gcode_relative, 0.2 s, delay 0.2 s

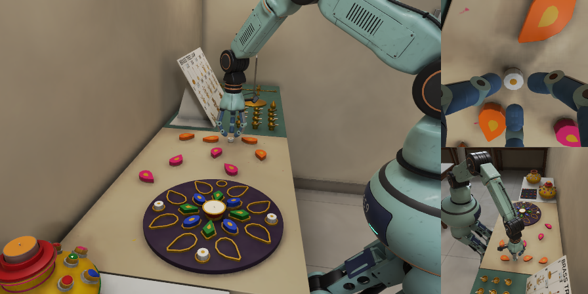R 419 -389 801, 0 1 -100, 1 100 1, 29, tips 0 -22 146, 20 11 146, -19 11 147. Base. Camera 350 611 1209, 10 -90 -43, -99 -12 3

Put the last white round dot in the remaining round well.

G91 G1 X-1.2 Y-0.6 Z-5.1 A0.0 B0.0 C0.0 S28.6
